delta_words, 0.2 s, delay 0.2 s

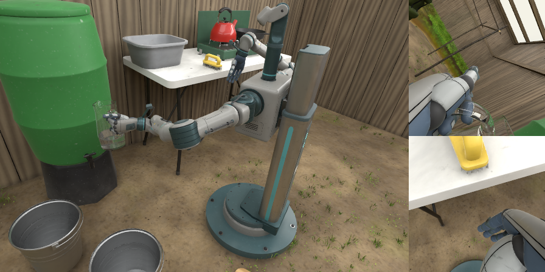R 178 456 1460, -37 72 -59, 1 64 77, 93, tips 15 -10 122, 21 103 119, 4 105 123, -13 105 119, -28 101 98. L -396 510 987, -89 -21 40, 42 -5 91, 0, tips 54 -100 78, 21 -35 77, 5 -27 57, -11 -24 49, -27 -34 65. Camera 1205, 3 51 86, 100 -6 0

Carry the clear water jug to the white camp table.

R right 1 up 9 away 1 tipaway 0 L up 12 away 1 tipaway 1t500500500i501499494m500498498r500498499l500500498
